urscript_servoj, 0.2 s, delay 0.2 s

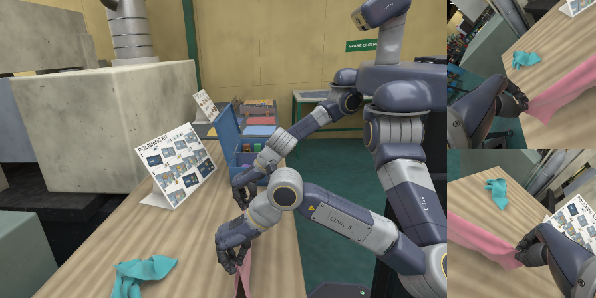R joints -20 61 -61 80 16 -104 76, 447 156 144, 0 0 -100, 100 -2 0, 0, tips 14 37 125, 21 52 126, 3 50 127, -13 47 122, -27 49 109. L joints 87 53 -70 108 53 -79 5, 450 383 142, 0 0 -100, -100 3 0, 0, tips 15 -38 125, 22 -51 126, 8 -51 126, -12 -47 122, -28 -48 109. Torso joints 595. Base. Camera 363 849 603, 18 -92 -35, -98 -17 -8
servoj([-0.3494, 1.0622, -1.0640, 1.3979, 0.2770, -1.8075, 1.3224]) # right
rq_move(255) # right
set_thumb([0.014, 0.037, 0.125]) # right
set_index([0.021, 0.052, 0.126]) # right
set_middle([0.003, 0.050, 0.127]) # right
set_ring([-0.013, 0.047, 0.122]) # right
set_little([-0.027, 0.049, 0.109]) # right
servoj([1.5160, 0.9192, -1.2301, 1.8853, 0.9320, -1.3832, 0.0791]) # left
rq_move(255) # left
set_thumb([0.015, -0.038, 0.125]) # left
set_index([0.022, -0.051, 0.126]) # left
set_middle([0.008, -0.051, 0.126]) # left
set_ring([-0.012, -0.047, 0.122]) # left
set_little([-0.028, -0.048, 0.109]) # left
set_torso([0.595])
set_base([0.000, 0.000, 0.0000])

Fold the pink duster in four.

servoj([-0.2240, 1.0208, -1.0870, 1.5708, 0.2912, -1.8793, 1.2984]) # right
set_thumb([0.018, 0.064, 0.114]) # right
set_index([0.020, 0.038, 0.120]) # right
set_middle([0.004, 0.041, 0.122]) # right
servoj([1.4736, 0.9041, -1.2526, 2.0067, 0.8627, -1.4606, 0.2240]) # left
set_thumb([0.021, -0.080, 0.102]) # left
set_index([0.018, -0.026, 0.113]) # left
set_middle([0.005, -0.039, 0.120]) # left
set_ring([-0.012, -0.048, 0.122]) # left
set_little([-0.028, -0.049, 0.109]) # left
set_torso([0.596])
set_base([0.000, 0.000, 0.0001])
